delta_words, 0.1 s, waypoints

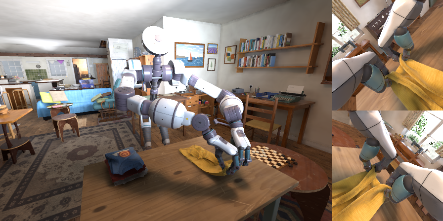R 275 459 604, 3 100 -6, 84 -6 -54, 0, tips 23 52 151, 30 74 154, 6 72 153. L 363 460 660, 5 100 -5, -9 5 99, 2, tips 23 -51 151, 29 -74 154, 6 -71 154. Base. Camera 1308, 0 27 96, 100 2 0

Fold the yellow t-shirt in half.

R left 5 up 15 away 5 tipaway 1 close 1t503527488i499478491m500492496 L left 5 up 15 away 10 tipaway 1 close 2t503470486i500523491m500510496 B500500500
